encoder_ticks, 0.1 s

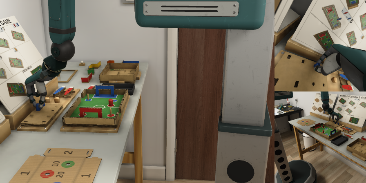R joints 11 75 100 -35 0, 583 -87 45, 5 -1 -100, 98 -19 5, 3, tips 15 33 124, 16 58 125, 6 44 70. Torso joints 844. Base. Camera -64 850 463, 27 -90 -33, -96 -28 -2
2174,2907,3182,1647,2050,3,15,33,124,16,58,125,6,44,70,844,0,0,2048

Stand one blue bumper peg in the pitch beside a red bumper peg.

2175,2907,3182,1647,2049,0,16,48,119,18,45,120,6,44,67,844,0,0,2048
